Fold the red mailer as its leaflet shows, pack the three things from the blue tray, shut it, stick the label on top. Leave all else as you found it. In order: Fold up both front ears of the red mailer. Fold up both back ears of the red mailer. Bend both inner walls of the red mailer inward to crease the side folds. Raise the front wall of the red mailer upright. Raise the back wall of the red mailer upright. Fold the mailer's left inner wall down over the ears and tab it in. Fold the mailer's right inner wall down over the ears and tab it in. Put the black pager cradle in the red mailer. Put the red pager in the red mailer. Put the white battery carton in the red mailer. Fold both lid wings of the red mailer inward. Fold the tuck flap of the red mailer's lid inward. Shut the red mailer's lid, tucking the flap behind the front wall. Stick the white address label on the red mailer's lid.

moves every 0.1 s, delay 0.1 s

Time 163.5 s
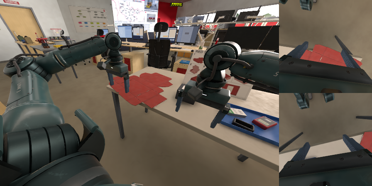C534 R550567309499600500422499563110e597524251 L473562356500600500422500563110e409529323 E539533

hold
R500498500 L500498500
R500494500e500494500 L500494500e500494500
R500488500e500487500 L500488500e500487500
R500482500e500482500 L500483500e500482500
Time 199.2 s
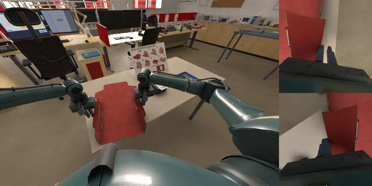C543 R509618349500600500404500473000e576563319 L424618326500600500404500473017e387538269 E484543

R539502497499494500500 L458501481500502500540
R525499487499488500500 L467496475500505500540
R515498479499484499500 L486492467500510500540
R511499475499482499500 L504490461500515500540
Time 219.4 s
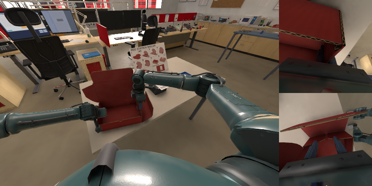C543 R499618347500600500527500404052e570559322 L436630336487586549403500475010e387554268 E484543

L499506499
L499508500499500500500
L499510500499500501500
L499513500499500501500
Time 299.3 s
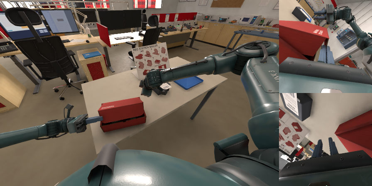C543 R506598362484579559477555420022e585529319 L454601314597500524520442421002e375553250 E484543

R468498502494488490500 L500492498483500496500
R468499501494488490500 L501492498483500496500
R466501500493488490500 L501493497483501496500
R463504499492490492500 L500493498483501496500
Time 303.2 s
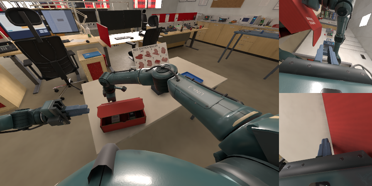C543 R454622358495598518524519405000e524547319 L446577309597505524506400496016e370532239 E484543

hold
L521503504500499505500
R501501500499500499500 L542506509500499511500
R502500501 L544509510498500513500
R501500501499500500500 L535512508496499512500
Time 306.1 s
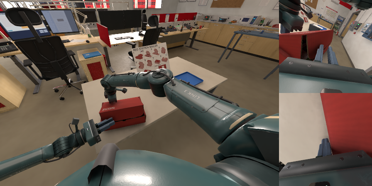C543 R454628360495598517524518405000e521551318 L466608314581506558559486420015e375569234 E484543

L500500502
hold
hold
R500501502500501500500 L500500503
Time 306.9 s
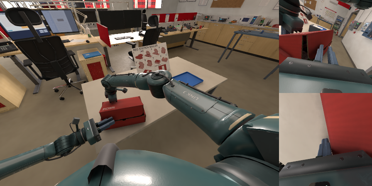C543 R455629362496598517523517404000e520552317 L465608315582505558558488419016e375570236 E484543

R499504502 L500506501504500501500
R500506502 L501509499
R500506502 L501509498
R500507501 L501507498498500500500
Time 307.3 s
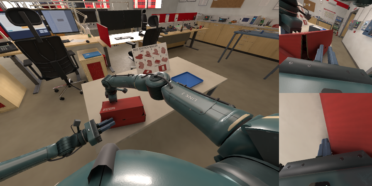C543 R455630363496599516522517404000e518553316 L466611315582503557557492419015e376572236 E484543

R500509502 L501505499495500500500
R500510502 L501501499494500499500
R500510502 L501497499494500498500
hold
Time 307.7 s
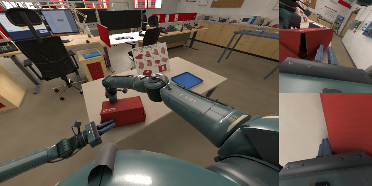C543 R454631363496599515522516404000e517555315 L466613314582506557557486419016e376572236 E484543

hold
hold
hold
R501503502 L500496502
R502499502503501500500 L500493501
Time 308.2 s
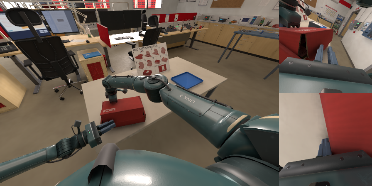C543 R454632363496599515522515404000e516555315 L466613313582507557557484420016e376571236 E484543

R503496501 L500490502
R502494500 L499488504
R501493500501500500500 L499489507
R500493499 L498491508
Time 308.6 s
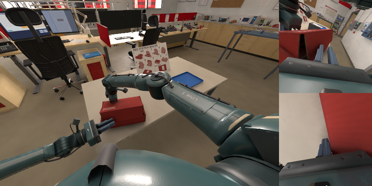C543 R455630362496599516521517404000e519553316 L466609314582507557557484420016e375569235 E484543

R499495499 L499494505
hold
hold
hold
R500500501 L500500504
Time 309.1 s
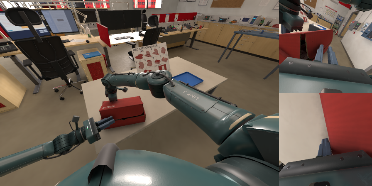C543 R455628362496599517521517404000e520552317 L465607315582507557557484420016e375568236 E484543

R501500501500501500500 L499501507500501500500
R501501500 L498502508
L498502508
R500501500 L499502505
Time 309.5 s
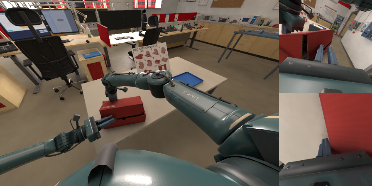C543 R455628363496599517520517404000e520552317 L465607317582507556557484419015e375568238 E484543

hold
hold
L500500502
R500502501
R500503501 L500501502502501500500
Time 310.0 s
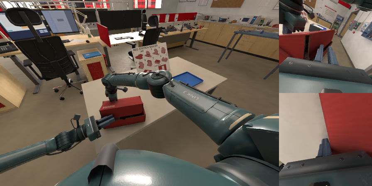C543 R455628363496599517520517404000e520552317 L465608318582506556556485419015e375568239 E484543

R500505501 L500502501505501501500
R500506502 L500505500506501501500
R500506501 L500508499506500501500e503503504
R500506501 L501509499504500501500e502503503
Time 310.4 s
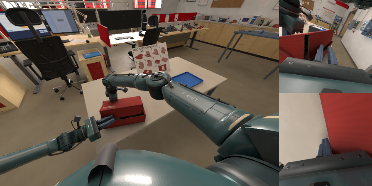C543 R455630363496599516520517404000e519553316 L465610318583503555555491417016e376569240 E484543

R500507501 L501509498
R500508501 L501505497497500499500
R500508501 L501501498494500499500
R500509501 L501499499493500499500
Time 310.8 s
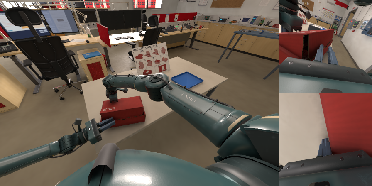C543 R455631364496599516520516403000e518554316 L465612317583503556556492417016e377570240 E484543

R500510502 L501498498493500498500
hold
hold
hold
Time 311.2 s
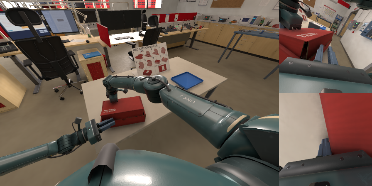C543 R455632364496599515520515403000e516556315 L465612316583506555556484418016e376568240 E484543

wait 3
L500500501
hold
hold
L501489495498501505500
L503478489497502511500
L503476491496502515500
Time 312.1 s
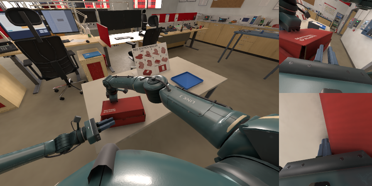C543 R455632364496599515520515403000e516556314 L466608315583512554556486418016e375566239 E484543

L502479497495502517500e492456511
L501481503494502518500
L499485511495502517500
L493494529496502515500
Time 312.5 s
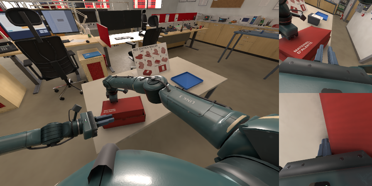C543 R455633364496599515520515403000e516556314 L467599314578537550556494417016e371548243 E484543

L488503543496502513500
L490511535497501510500
R500501502 L495517518499500506500
R500482502 L498523504
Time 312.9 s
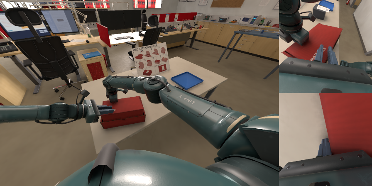C543 R455633364496599515520515403000e516556314 L463601328571552547555499416016e380527260 E484543

R500460502502501500500e514470513 L500526497500500501500
R501447503 L500525496
R502448502 L501520497
R510454503502500501500 L500515498
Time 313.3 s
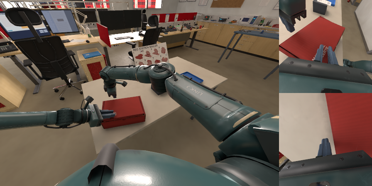C543 R456615364497598517520517403000e521546318 L463612327571553547555500416016e380536262 E484543

R521462504504500501500 L500510499
R534470505506501501500e544470512
R543477505508500502500 L500503500
R548481505509500502500
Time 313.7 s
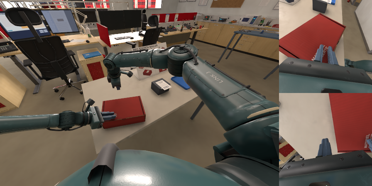C543 R467599366495597525519526405000e535532324 L463614327571553547555500416016e380540261 E484543

R548481505509500501500
R547480505509500501500
R544481505508500502500e549484493
R527490503505500501500
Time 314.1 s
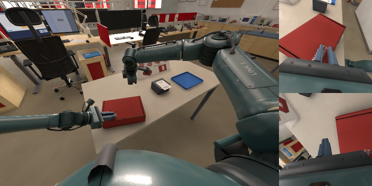C543 R488589369492592539518540410000e560524325 L463614327571553547555500416016e380540261 E484543

R508497501
R499501500
hold
hold
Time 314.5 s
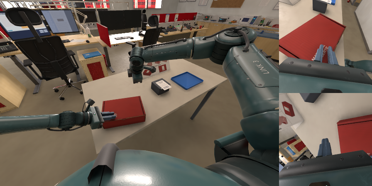C543 R493588369492590542517543411000e567522323 L463615327571553547555500416016e380541261 E484543

hold
hold
R499501500
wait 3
R505504493507499501530 L500485504
R509508485515498503500 L500469511
